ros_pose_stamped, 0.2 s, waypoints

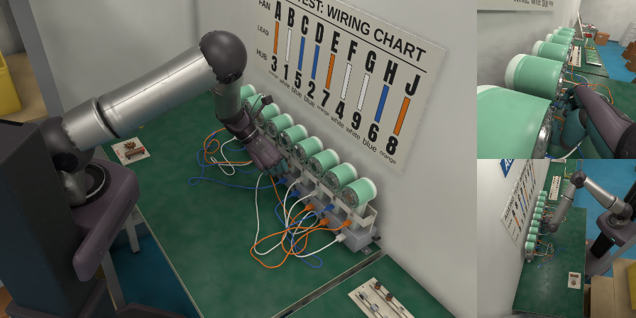R 446 -392 88, 34 -37 -87, -74 -68 0, 14, tips 17 27 106, 17 67 107, 7 43 74, -10 41 64, -22 40 58. Base. Camera -459 -472 901, 73 17 -66, 24 -97 1
pose: {position: {x: 0.4462, y: -0.3918, z: 0.0876}, orientation: {x: 0.884, y: -0.389, z: 0.236, w: 0.105}}
gripper: {position: 0.0137}
thumb: {thumb_x: 0.0171, thumb_y: 0.0265, thumb_z: 0.1063}
index: {index_x: 0.0172, index_y: 0.0673, index_z: 0.1074}
middle: {middle_x: 0.0065, middle_y: 0.0432, middle_z: 0.0736}
ring: {ring_x: -0.0097, ring_y: 0.0410, ring_z: 0.0645}
little: {little_x: -0.0218, little_y: 0.0395, little_z: 0.0581}
base: {forward: 0.0000, left: 0.0000, turn_left: 0.000}

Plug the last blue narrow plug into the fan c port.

pose: {position: {x: 0.4253, y: -0.3429, z: 0.1001}, orientation: {x: 0.894, y: -0.368, z: 0.235, w: 0.097}}
gripper: {position: 0.0141}
thumb: {thumb_x: 0.0166, thumb_y: 0.0263, thumb_z: 0.1067}
index: {index_x: 0.0172, index_y: 0.0672, index_z: 0.1074}
middle: {middle_x: 0.0065, middle_y: 0.0432, middle_z: 0.0741}
ring: {ring_x: -0.0097, ring_y: 0.0410, ring_z: 0.0653}
little: {little_x: -0.0208, little_y: 0.0396, little_z: 0.0590}
